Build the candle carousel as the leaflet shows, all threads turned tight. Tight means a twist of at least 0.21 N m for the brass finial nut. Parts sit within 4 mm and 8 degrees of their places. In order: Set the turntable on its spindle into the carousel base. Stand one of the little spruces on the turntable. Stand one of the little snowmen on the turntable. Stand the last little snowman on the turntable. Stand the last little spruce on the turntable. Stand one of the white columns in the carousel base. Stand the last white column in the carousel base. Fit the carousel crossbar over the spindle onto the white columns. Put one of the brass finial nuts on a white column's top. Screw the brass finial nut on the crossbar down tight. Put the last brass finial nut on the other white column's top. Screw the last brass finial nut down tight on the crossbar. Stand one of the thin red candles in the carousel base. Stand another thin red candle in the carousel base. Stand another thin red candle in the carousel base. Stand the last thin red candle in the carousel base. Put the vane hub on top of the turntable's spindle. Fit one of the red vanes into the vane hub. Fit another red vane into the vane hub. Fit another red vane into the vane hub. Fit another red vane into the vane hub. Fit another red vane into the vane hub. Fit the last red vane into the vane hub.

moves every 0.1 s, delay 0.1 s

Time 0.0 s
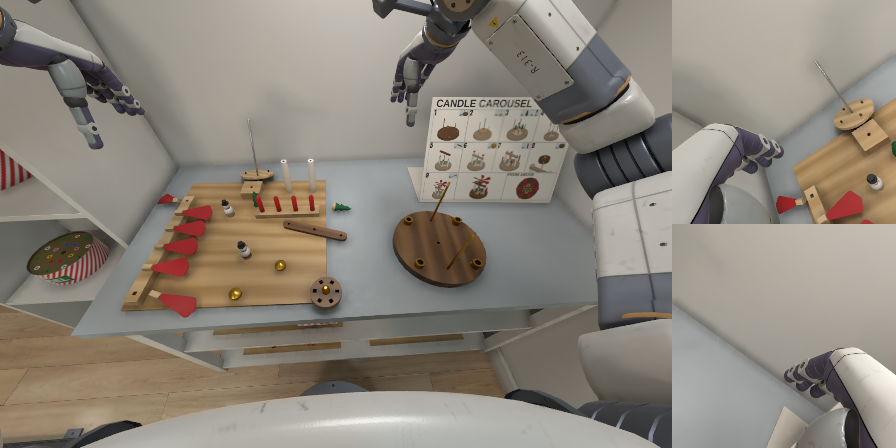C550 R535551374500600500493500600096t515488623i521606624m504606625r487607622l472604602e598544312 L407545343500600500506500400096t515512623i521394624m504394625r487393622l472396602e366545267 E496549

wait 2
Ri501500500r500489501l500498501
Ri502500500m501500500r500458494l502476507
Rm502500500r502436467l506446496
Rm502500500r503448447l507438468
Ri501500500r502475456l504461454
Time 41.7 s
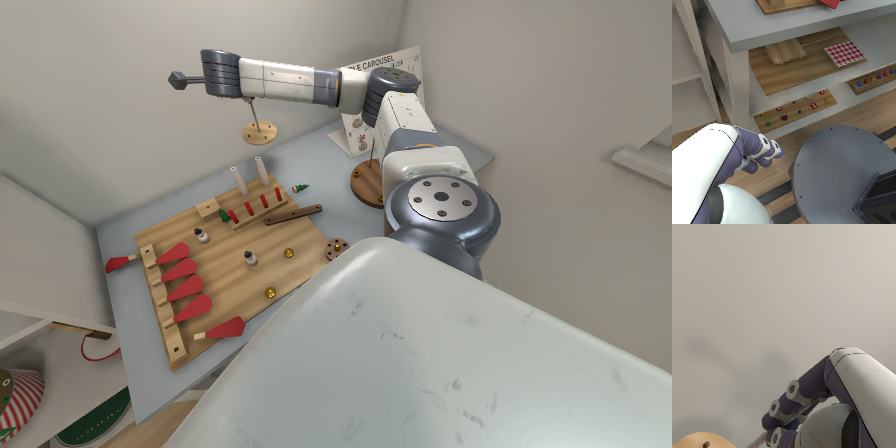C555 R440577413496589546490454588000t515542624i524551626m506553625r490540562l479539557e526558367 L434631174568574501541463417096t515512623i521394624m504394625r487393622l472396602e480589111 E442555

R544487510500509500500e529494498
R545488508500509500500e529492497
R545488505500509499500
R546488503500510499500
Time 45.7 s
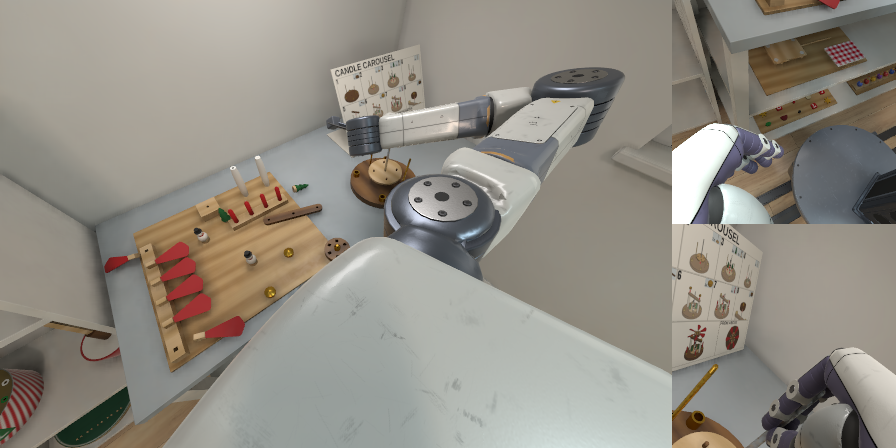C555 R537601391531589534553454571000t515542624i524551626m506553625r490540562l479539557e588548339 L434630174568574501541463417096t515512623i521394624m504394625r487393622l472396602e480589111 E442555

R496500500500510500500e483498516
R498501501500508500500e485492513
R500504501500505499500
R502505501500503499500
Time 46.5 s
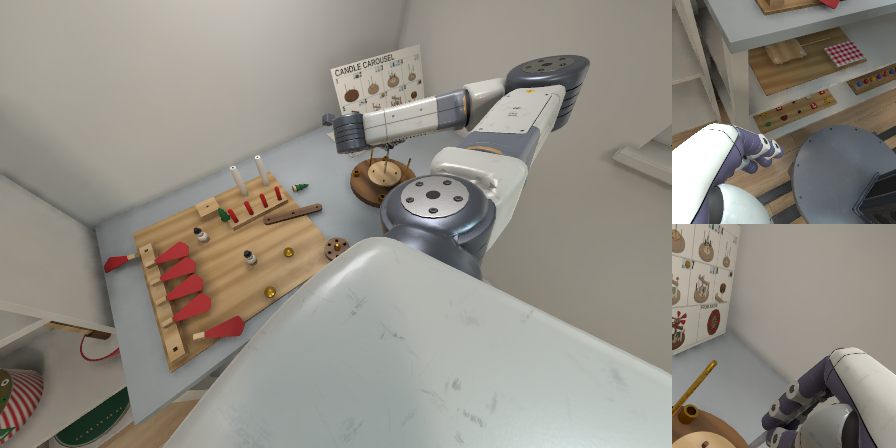C555 R537603392535589530561454564000t515542624i524551626m506553625r490540562l479539557e582546345 L434630174568574501541463417096t515512623i521394624m504394625r487393622l472396602e480588111 E442555

R500507500
R500507500
R500505500
hold
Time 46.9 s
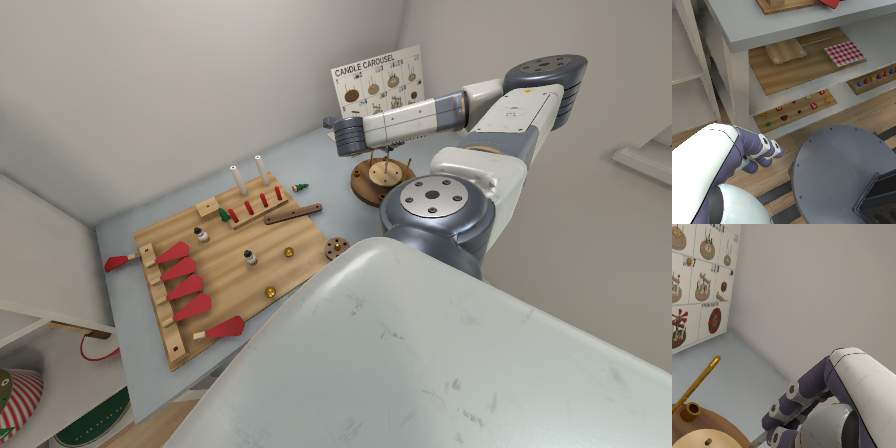C555 R538605392535589531561454564000t515543624i524551626m506553625r490540562l479539557e582546346 L434630174568574501541463417096t515512623i521394624m504394625r487393622l472396602e480588112 E442555

hold
hold
R501499500
R501496500
R501496500
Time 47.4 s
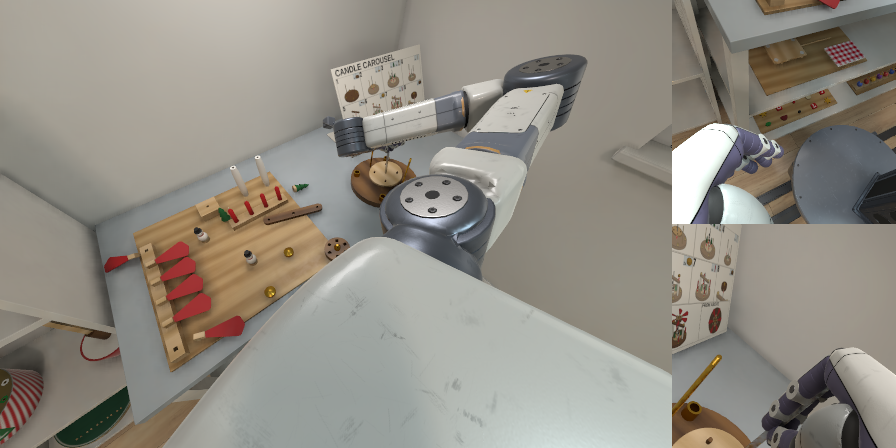C555 R538605392535589530561454564000t515543624i524551626m506553625r490540562l479539557e582546346 L434630174568574501541463417096t515512623i521394624m504394625r487393622l472396602e480589111 E442555

R500497500i499499499r500501499l500500499
hold
hold
hold
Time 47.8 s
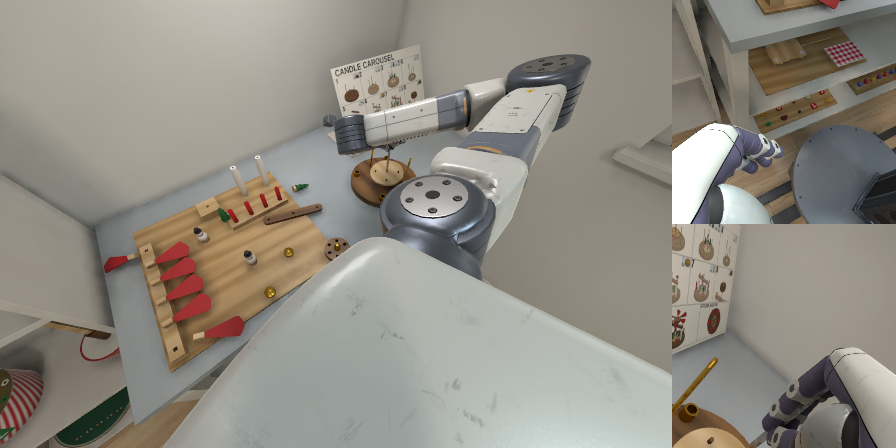C555 R538604392535589530561454564000t515543624i523550625m506553625r490541561l479540556e582546345 L434630174568574501541463417096t515512623i521394624m504394625r487393622l472396602e480589111 E442555

R497498500499501502500
R495497499499503504500
R497498500
R501502501
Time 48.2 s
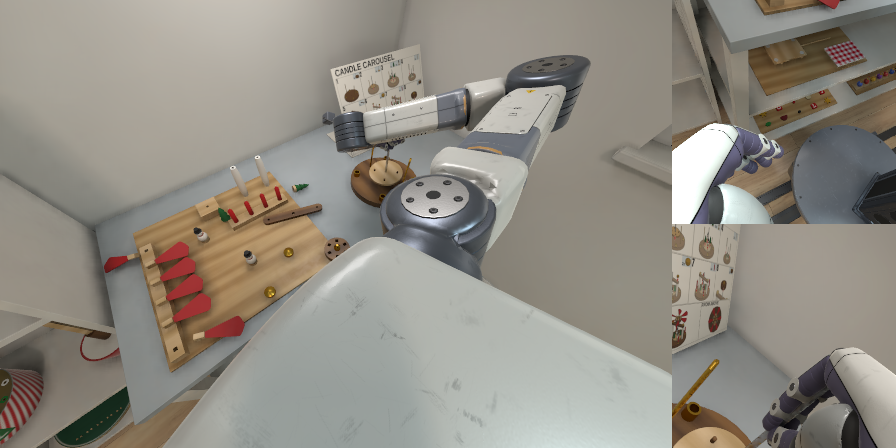C555 R537603392533590529564456564000t514543624i524551625m506553625r490541561l479540556e582546345 L434630174568574501541463417096t515512623i521394624m504394625r487393622l472396602e480588111 E442555

R503504501
R504504501
R504504501
R503505501
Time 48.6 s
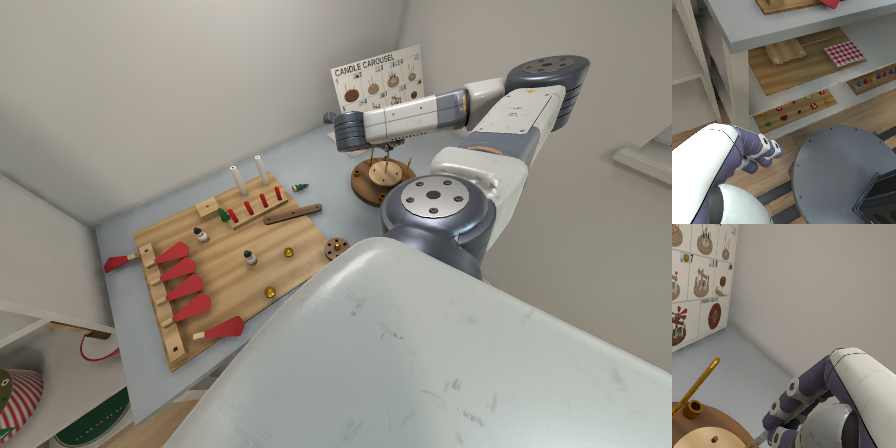C555 R537605392532590528565457563000t514543624i524551625m506553625r490541561l479540556e582546345 L434630174568574501541463417096t515512623i521394624m504394625r487393622l472396602e480588111 E442555

R501506500
R500508500499500500500
R500507500
hold
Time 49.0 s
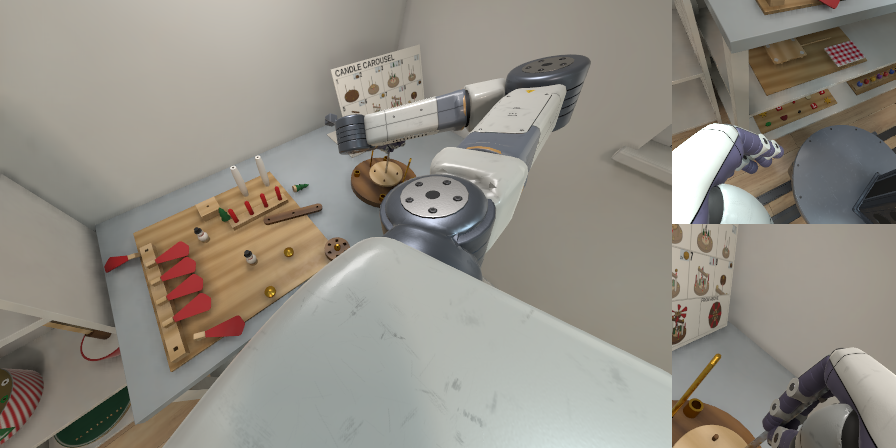C555 R538606393532590529565457563000t514544624i523551625m506552624r490541561l479540556e582546345 L434630174568574501541463417096t515512623i521394624m504394625r487393622l472396602e480589112 E442555

hold
R501499500
R501496500
R501496500
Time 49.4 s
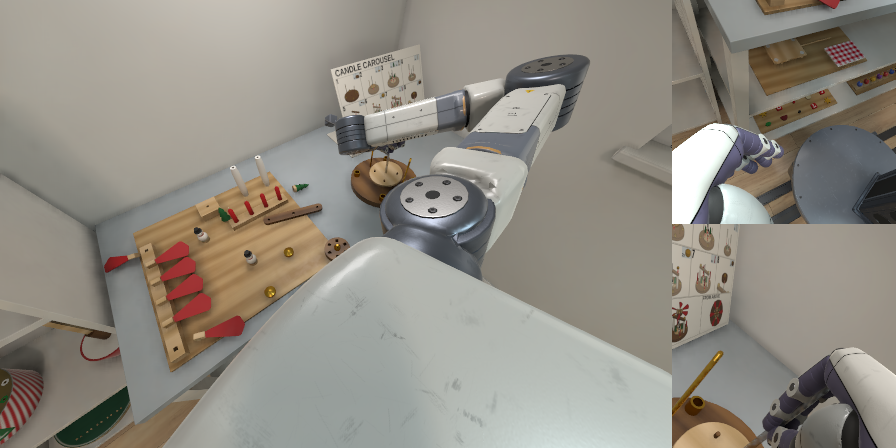C555 R538606392532590528565457563000t515544624i523550625m506552625r490541561l479540556e582546345 L434630174568574501541463417096t515512623i521394624m504394625r487393622l472396602e480588111 E442555

R500497500
hold
hold
hold
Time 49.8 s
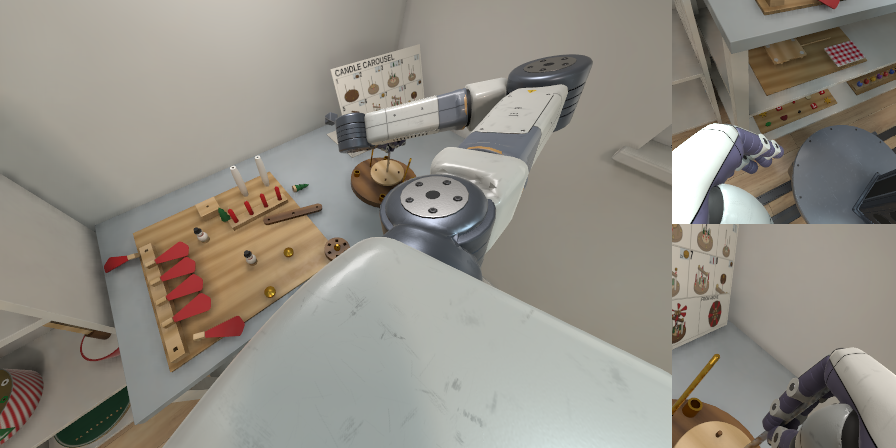C555 R538605392532590528565457563000t515544624i523551625m506552625r490541561l479540556e582546345 L434630174568574501541463417096t515512623i521394624m504394625r487393622l472396602e480589111 E442555

R498498498499496502500
R496496497499493504500
R498497497499495504500
R501501500
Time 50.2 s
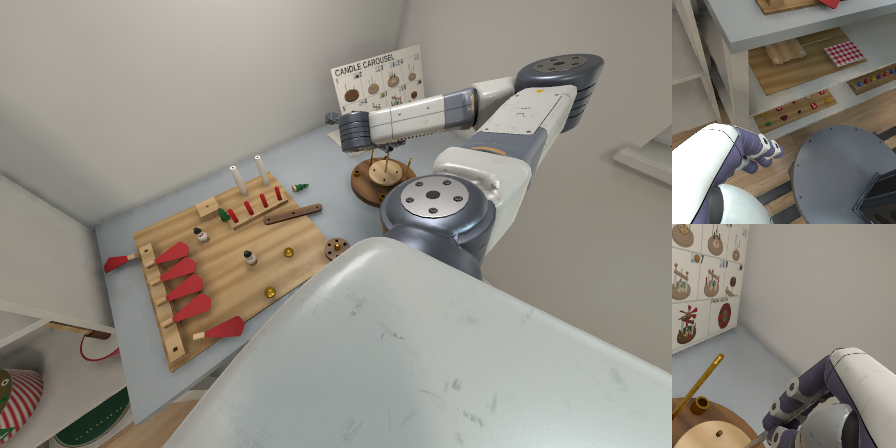C555 R537605392527592529562460567000t515544624i524551625m506552625r490541561l479540556e584545343 L434630174568574501541463417096t515512623i521394624m504394625r487393622l472396602e480588111 E442555

R503504501
R504505501
R504505501
R504504501
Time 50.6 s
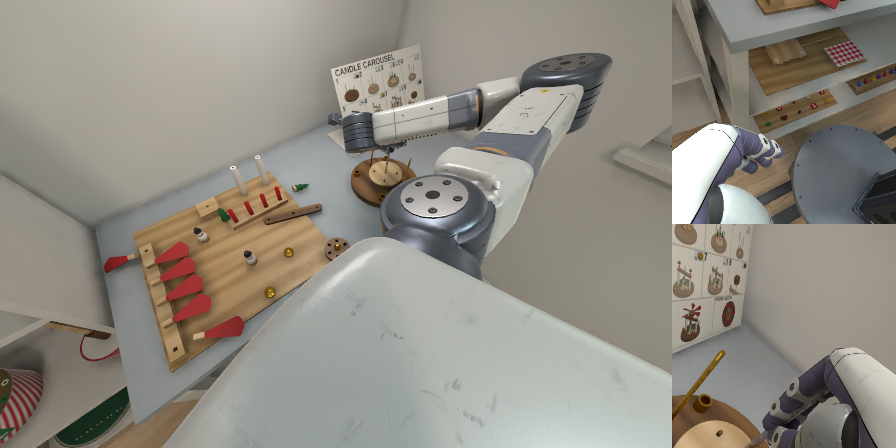C555 R538606392526592528562461568000t515544624i524551625m506552625r490541561l479540556e585544341 L434630174568574501541463417096t515512623i521394624m504394625r487393622l472396602e480588111 E442555

R501506500
R500508500
R499507500
hold
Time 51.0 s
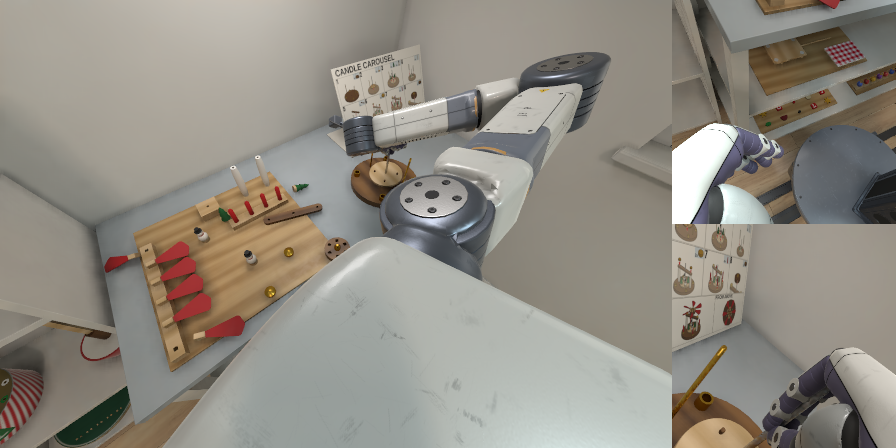C555 R538608392526592529562461568000t515544624i523550625m506552624r490541561l479540556e585544342 L434630174568574501541463417096t515512623i521394624m504394625r487393622l472396602e480589111 E442555

R501502500
hold
hold
R501499500
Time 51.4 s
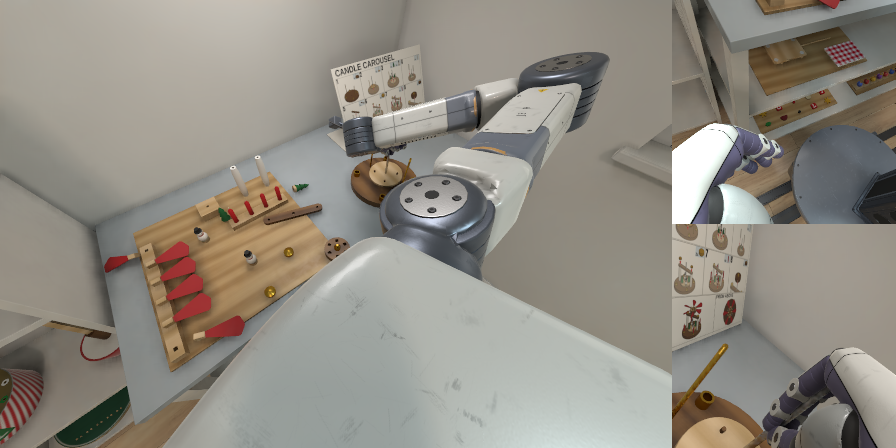C555 R538608392526592529562461568000t515544624i523550625m506552624r490541561l479540556e585544342 L434630174568574501541463417096t515512623i521394624m504394625r487393622l472396602e480589112 E442555

R501496500
R501496500
R500497499
hold
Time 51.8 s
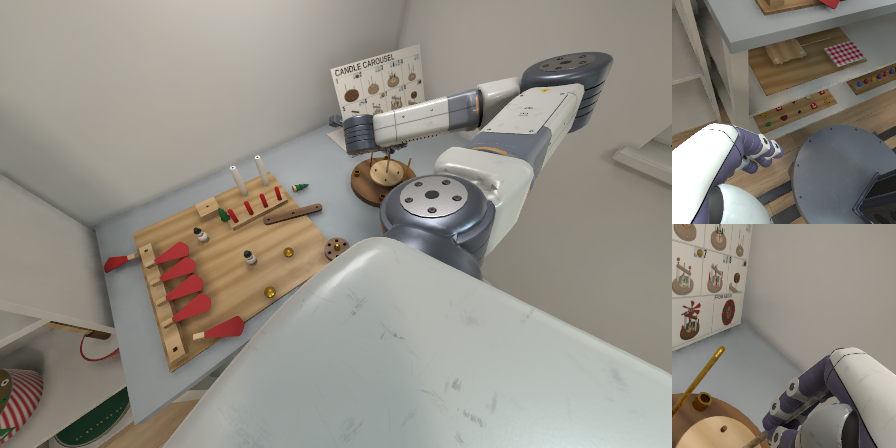C555 R539607392526592528562461568000t515544624i524551625m506552624r490541561l479540556e585544341 L434630174568574501541463417096t515512623i521394624m504394625r487393622l472396602e480588111 E442555

hold
hold
R495498500499498501500
R492497499498497502500
R495499500
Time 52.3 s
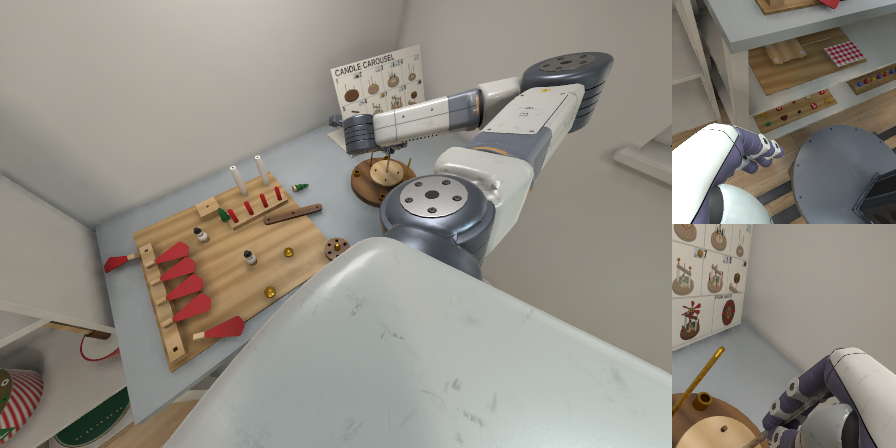C555 R538607392526592528562462569000t515544624i524551625m506552624r490541561l479540556e585544341 L434630174568574501541463417096t515512623i521394624m504394625r487393622l472396602e480588111 E442555

R500502501500499500500
R503504501
R503504501
R503504501
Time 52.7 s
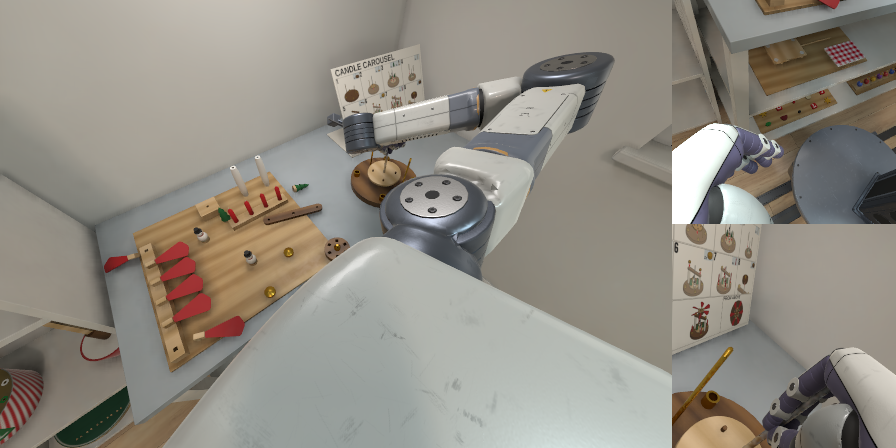C555 R537607392524593528561463570000t515544624i524551625m506552624r490541561l479540556e586544341 L434630174568574501541463417096t515512623i521394624m504394625r487393622l472396602e480588111 E442555

R503505501
R502507500
R500507500
R499504500
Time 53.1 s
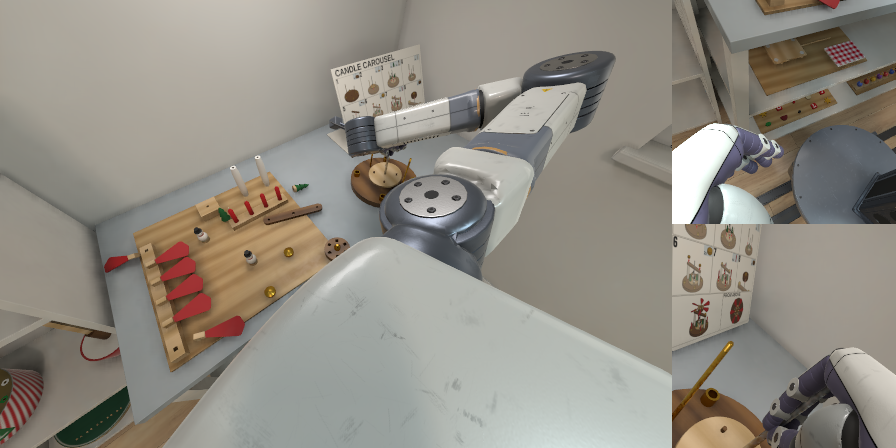C555 R538610392524593528561463570000t515544624i524551625m506552624r490541561l479540556e585544341 L434630174568574501541463417096t515512623i521394624m504394625r487393622l472396602e480589111 E442555

hold
R500501500
hold
hold
R501498500
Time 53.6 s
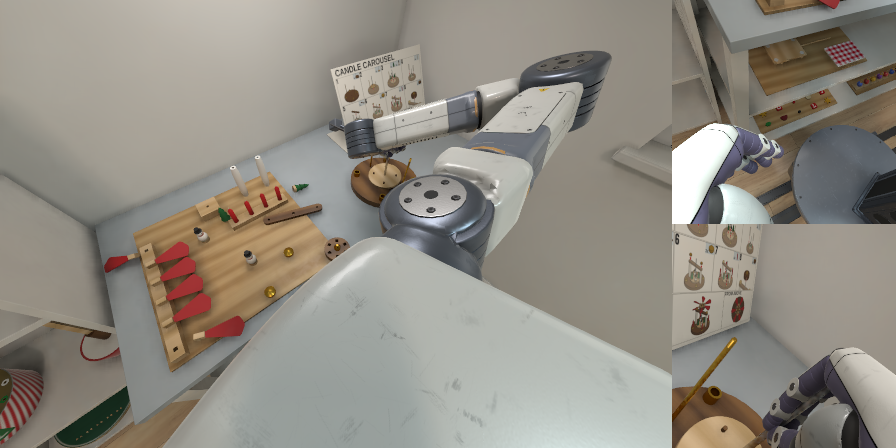C555 R538610392524593528561463570000t514544624i524551625m506552624r490541561l479540556e585544342 L434630174568574501541463417096t515512623i521394624m504394625r487393622l472396602e480589111 E442555

R501495500
R501495500
hold
hold
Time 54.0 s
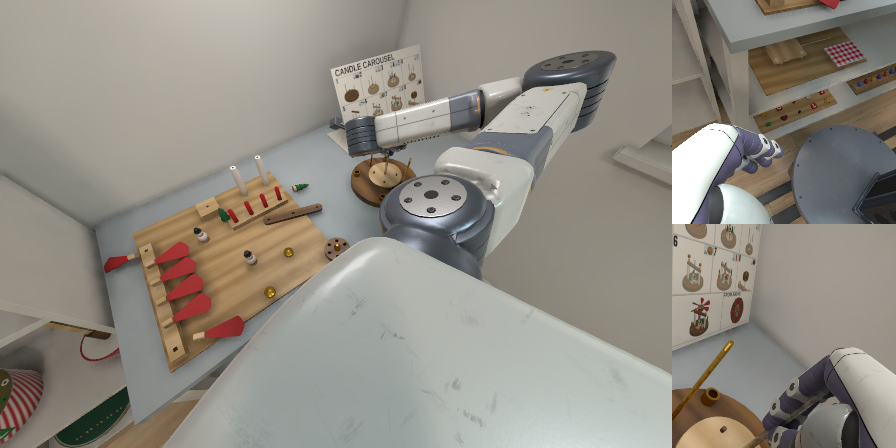C555 R538609392524593528561463570000t514544624i524551625m506552624r490541561l479540556e586544341 L434630174568574501541463417096t515512623i521394624m504394625r487393622l472396602e480588111 E442555

hold
R498496499
R496493498
R496493498
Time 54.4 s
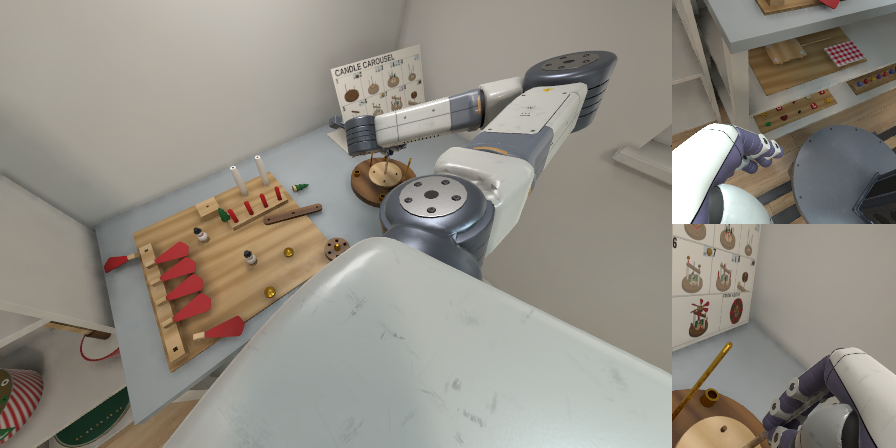C555 R537607392524593528561463570000t514544624i524551625m506552624r490541561l479540556e586544341 L434630174568574501541463417096t515512623i521394624m504394625r487393622l472396602e480588111 E442555

R497496499
R499499501
R501502501500501500500
R503504501
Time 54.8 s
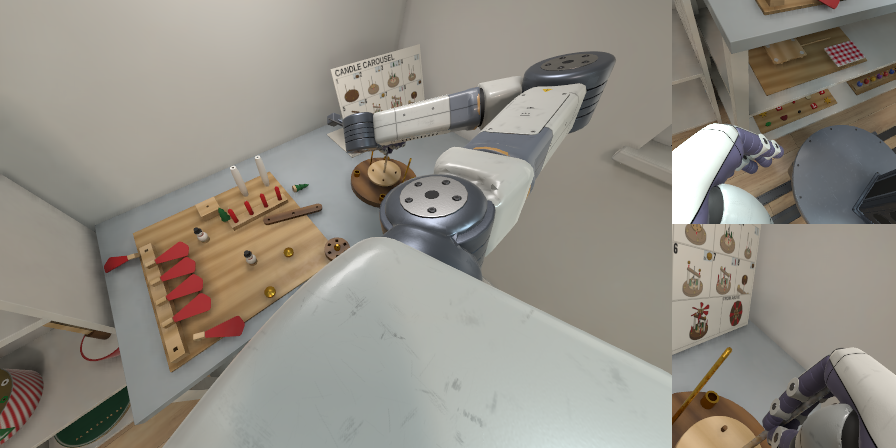C555 R537607392524593528561463570000t514544624i524551625m506552624r490541561l479540556e586544341 L434630174568574501541463417096t515512623i521394624m504394625r487393622l472396602e480588111 E442555

R503505501
R503504501
R503504501
R501505500
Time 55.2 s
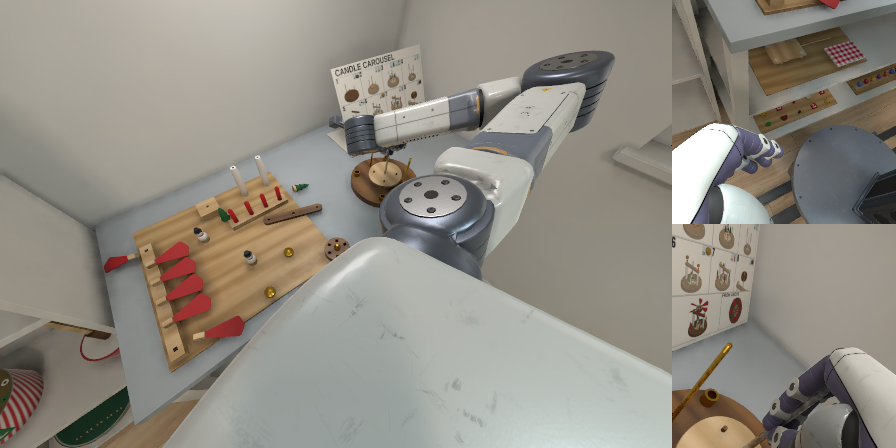C555 R538609392524593527561463570000t514544624i524551625m506552624r490541561l479540556e586544341 L434630174568574501541463417096t515512623i521394624m504394625r487393622l472396602e480588111 E442555

R500506500
R499504500
hold
hold
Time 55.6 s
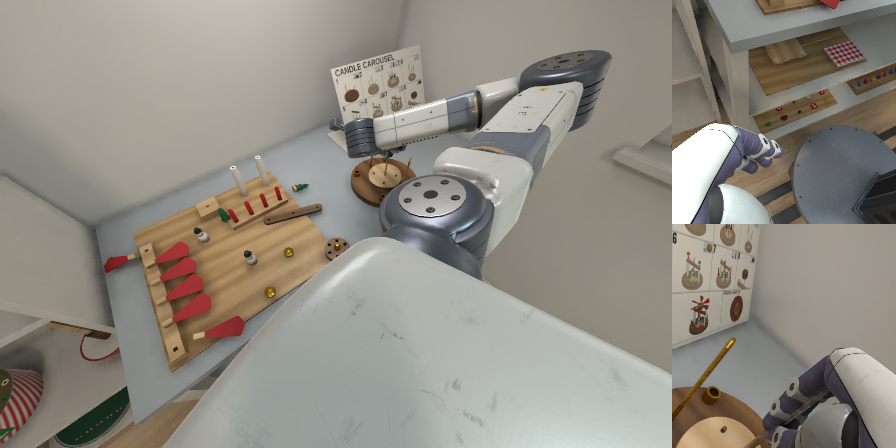C555 R538610392524593528562463570000t514544624i523551625m506552624r490541561l479540556e585544342 L434630174568574501541463417096t515512623i521394624m504394625r487393622l472396602e480589111 E442555

R500501500
hold
R501502501498499501500
R504504504496499503500
R506505507494499504500
R506505508494499505500
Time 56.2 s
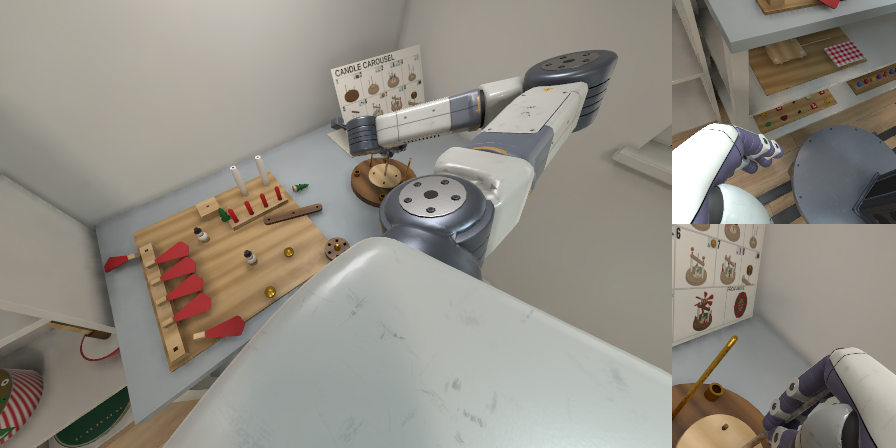C555 R539611393521595523562469572000t514544624i524551625m506552624r490541561l479540556e587543340 L434630174568574501541463417096t515512623i521394624m504394625r487393622l472396602e480589112 E442555

R505504507496500504500
hold
hold
R500500500
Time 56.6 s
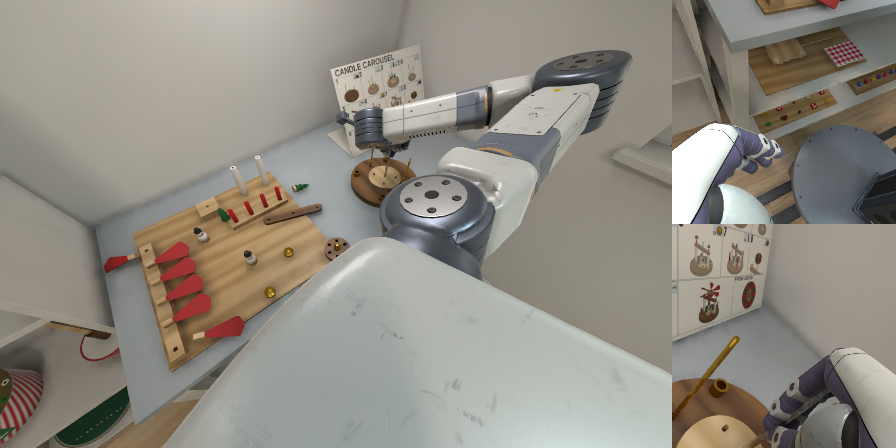C555 R540612395518596520563474573000t514544624i523551625m506552624r490541561l479540556e588543339 L434630174568574501541463417096t515512623i521394624m504394625r487393622l472396602e480588111 E442555

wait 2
Rt501497500i500504501m500504501r500500501l500500501
Rt501488501i501512501m500512501r500499503l500500502
Rt501482501i502516501m500515501r500499505l500500504
Rt500484500i502516500m501516501r500499503l501499503
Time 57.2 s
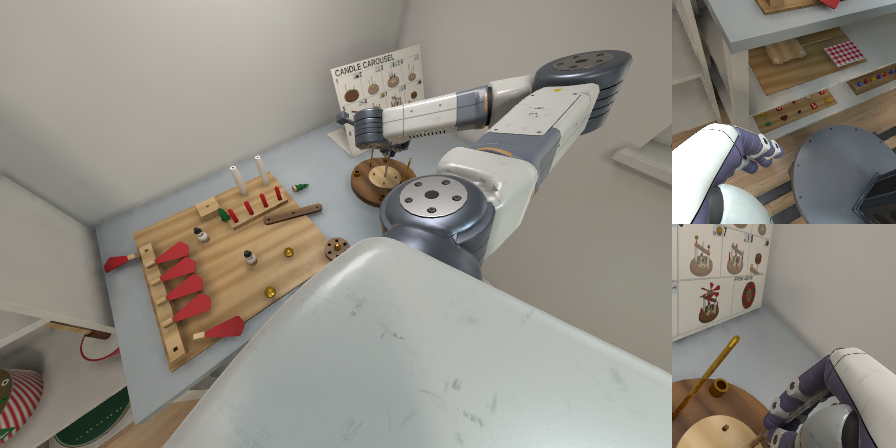C555 R540612395518596520563474573000t515541624i524554625m506555624r490541562l478539557e588543339 L434630174568574501541463417096t515512623i521394624m504394625r487393622l472396602e480588111 E442555

Ri500512499m501511500r500500502l500500502
Ri499509499m501508500
Ri498504500m500502500
R500499500i499499500m500498500
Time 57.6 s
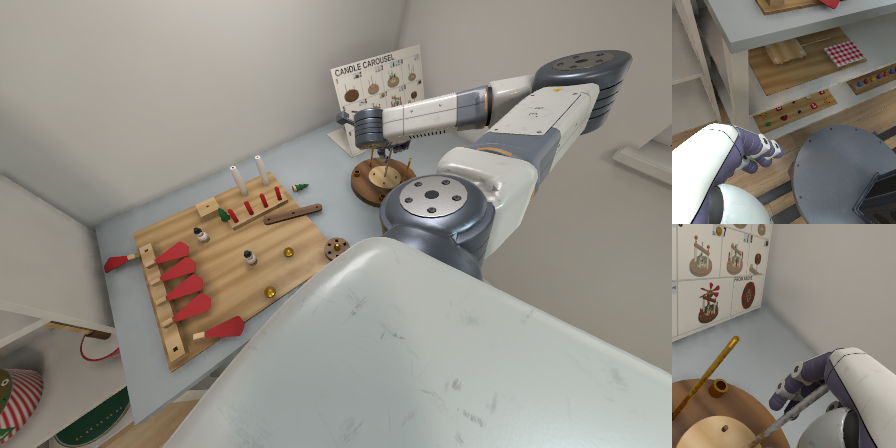C555 R540612395518596520563473573031t515525624i525571625m507572625r490540566l478539560e588543338 L434630174568574501541463417096t515512623i521394624m504394625r487393622l472396602e480588111 E442555

R500489500i500496500l501500500
R500478500499500500500i500497500
R500468500
R500464500t500497500i500502500m500502500
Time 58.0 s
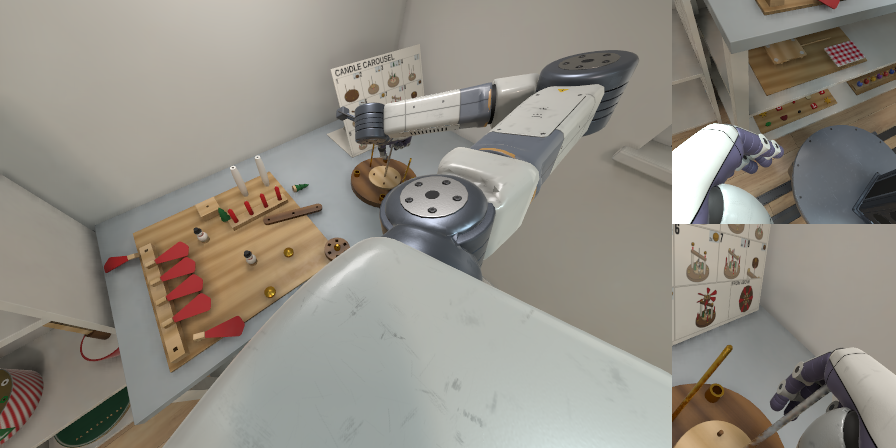C555 R540608395518596519563474573030t515524624i524570625m507570625r490540566l479539560e589542337 L434630174568574501541463417096t515512623i521394624m504394625r487393622l472396602e480588111 E442555

R500462500
R499463499500499500500e506503493
R493466498500496500500
R483473495499492501500
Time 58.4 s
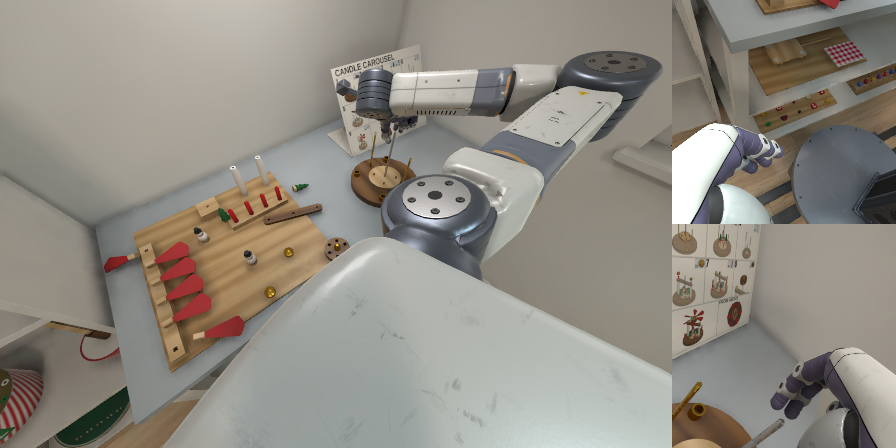C555 R540593395518597519562474574035t515522624i524572625m507572625r490540566l479539560e592542334 L434630174568574501541463417096t515512623i521394624m504394625r487393622l472396602e480588111 E442555

R465484489498486501500
R451496485498479502500
R441506482496472502500
R438512480495467502500
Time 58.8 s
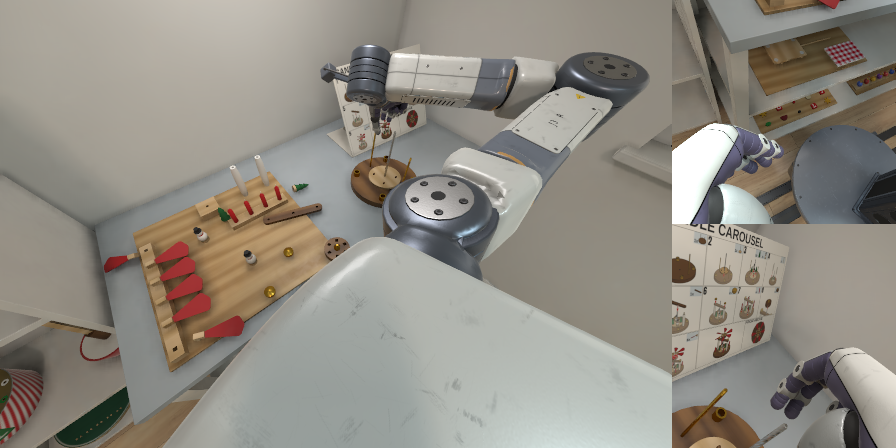C555 R527585391512597520547477585035t515522624i524572625m507572625r490540566l479539560e589543337 L434629174568574501541463417096t515512623i521394624m504394625r487393622l472396602e480588111 E442555

R438516480494463502500
R441518482494461501500
R443518483494459500500
R445518484494459500500
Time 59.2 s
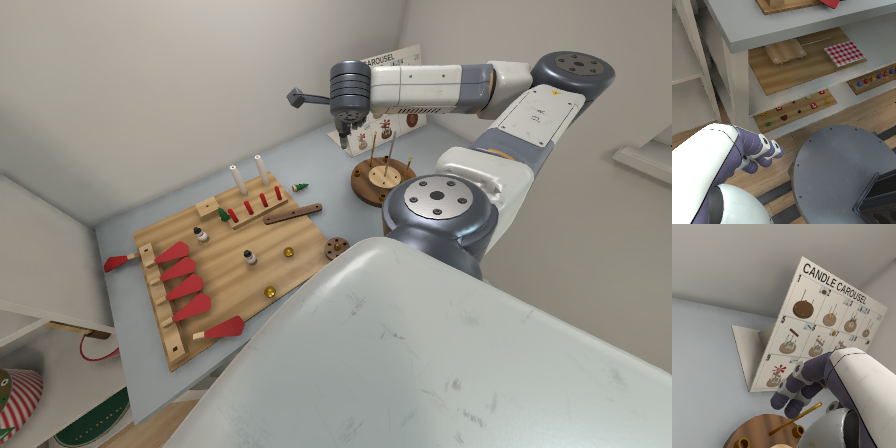C555 R502591383502599516501484599035t515522624i524572625m507572625r490540566l479539560e584545343 L434629174568574501541463417096t515512623i521394624m504394625r487393622l472396602e480588111 E442555

R447519484494459499500
R447519485494459498500
R447519485494459497500
R447519485495459497500
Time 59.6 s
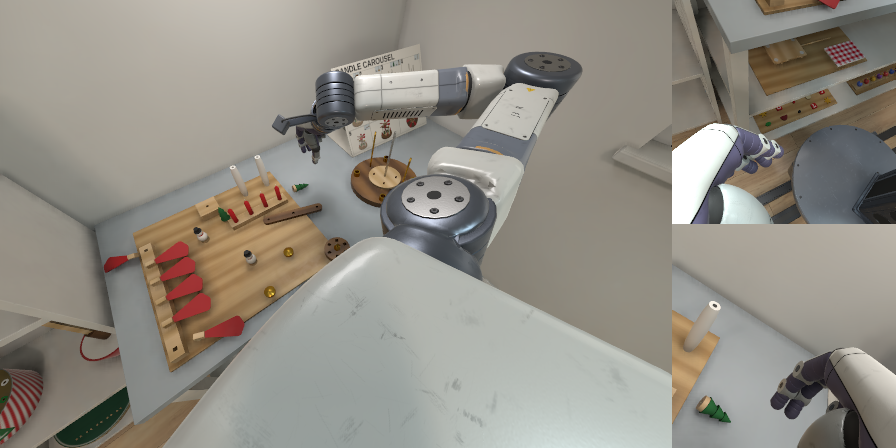C555 R479598375498600507445493583035t515522624i524572625m507572625r490540566l479539560e577546349 L434629174568574501541463417096t515512623i521394624m504394625r487393622l472396602e480588111 E442555

R446519485496459496500
R445520484496459496500
R442520483497460495500e444516526
R439521482498460495500e434516523
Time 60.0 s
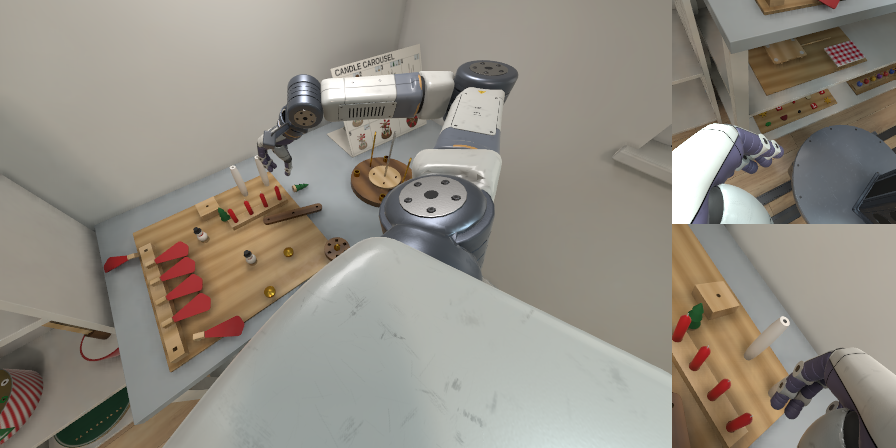C555 R457606368503600500408502540035t515522624i524572625m507572625r490540566l479539560e561553359 L434629174568574501541463417096t515512623i521394624m504394625r487393622l472396602e480588111 E442555

R437519482500462495500e427516518
R438521480500465495500e425519511
R440518480501470496500
R445516482501476497500
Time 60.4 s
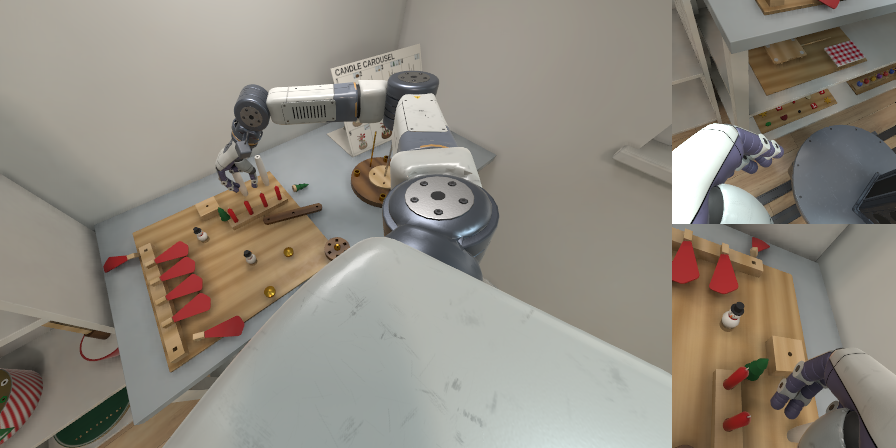C555 R432614361510599501401510487035t515522624i524572625m507572625r490540566l479539560e532560366 L434629174568574501541463417096t515512623i521394624m504394625r487393622l472396602e480588111 E442555

R458511486501484498500
R472507490501491499500
R486503495
R495500499500499501500
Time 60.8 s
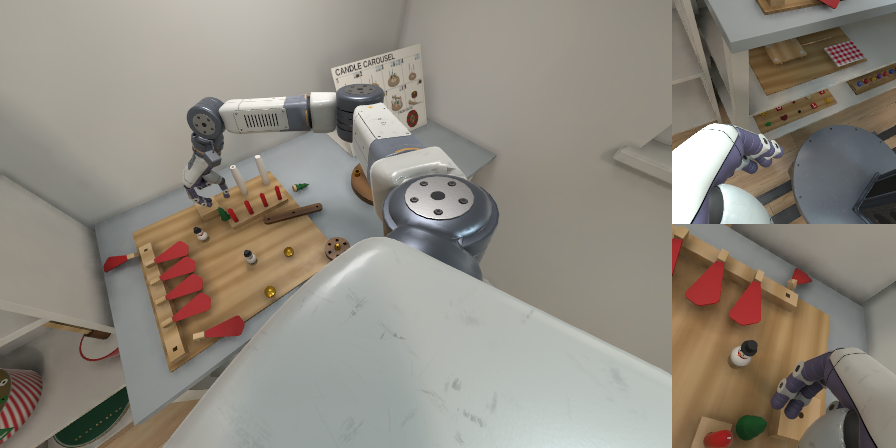C555 R413619354514599505409515462035t515522624i524572625m507572625r490540566l479539560e509564365 L434629174568574501541463417096t515512623i521394624m504394625r487393622l472396602e480588111 E442555

hold
hold
hold
R500509500
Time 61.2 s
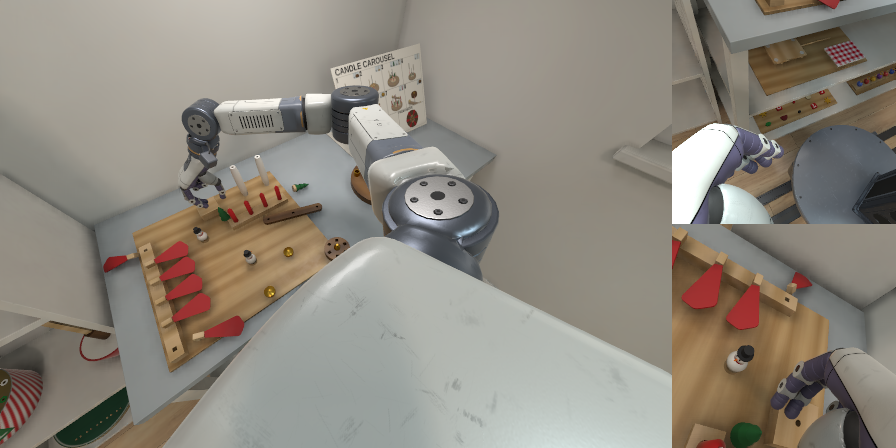C555 R413619354513599505409514461035t515522624i524572625m507572625r490540566l479539560e509565365 L434629174568574501541463417096t515512623i521394624m504394625r487393622l472396602e480588111 E442555

R500518499
R500526499
R499527500
R499527500
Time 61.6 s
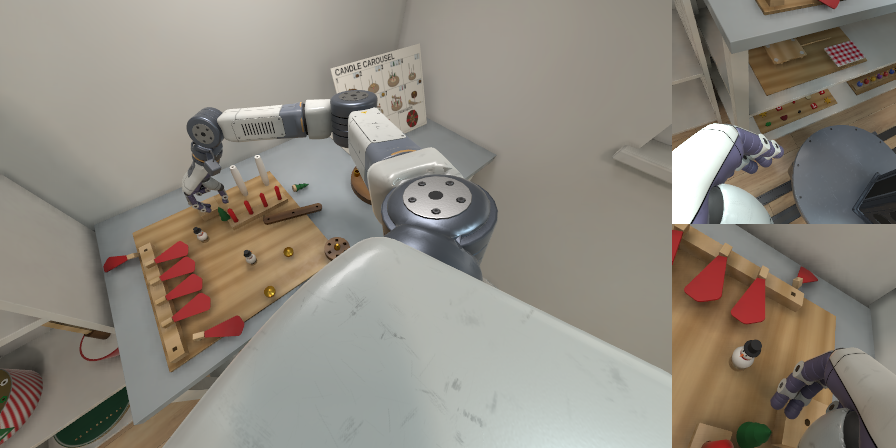C555 R413625354513599505409514461035t515522624i524572625m507572625r490540566l479539560e509567364 L434629174568574501541463417096t515512623i521394624m504394625r487393622l472396602e480588111 E442555

R500524500
R500519499500499500500
R500514500
R500507500
